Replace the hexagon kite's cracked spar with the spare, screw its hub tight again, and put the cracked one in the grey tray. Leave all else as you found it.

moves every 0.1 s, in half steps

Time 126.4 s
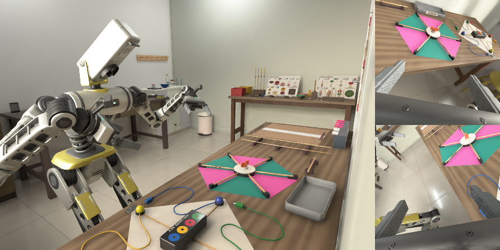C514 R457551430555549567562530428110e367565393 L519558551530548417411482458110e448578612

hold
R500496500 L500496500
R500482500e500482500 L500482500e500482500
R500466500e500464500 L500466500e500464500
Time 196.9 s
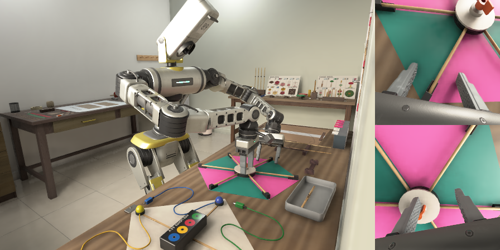C514 R557594456500600500444500417060e492537424 L587602491469580448414500552069e589540588

R474502498500482500500
R479502507500482500500
R479502511501482502500
R480502513501482502500
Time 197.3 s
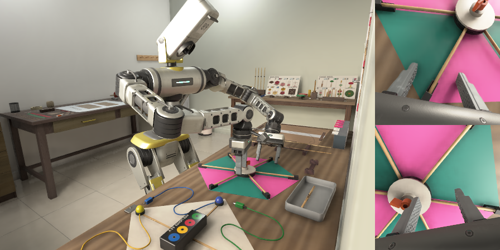C514 R552594457500600500456500410060e489537421 L587602491469580448414500552069e589540587

R484502517501482502500
R493502524500482500500
R503502530500480500500
R509502529500482500500
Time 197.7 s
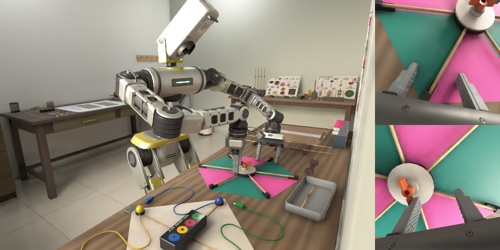C514 R549594461500600500466500406059e490538421 L587602491469580448414500552069e589540587

R509500518501490502500
R506500508
hold
hold
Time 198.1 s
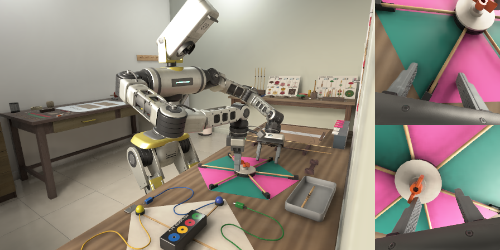C514 R550595464499600500473499404059e492538423 L587602491469580448414500552069e589540587

R515500508500492500500
R528502515500484500500
R535502511502482499500
R537502501500482500500
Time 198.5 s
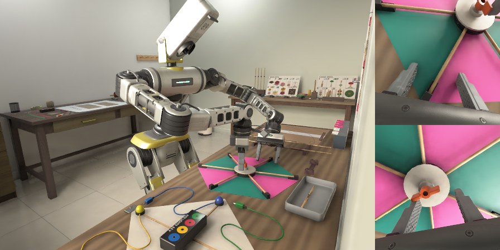C514 R554595466499600500480499402060e495537426 L587602491469580448414500552069e589540587

R537500496500482500500
R537500496500482500500
R536502490500482500500
R534502482500482500500
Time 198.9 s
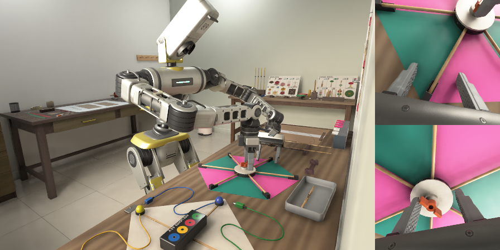C514 R562595465499600500495500400060e500535430 L587602491469580448414500552069e589540587

R524502473500484500500
R514502467500484500500
R505502468500482500500
R498502467500482500500
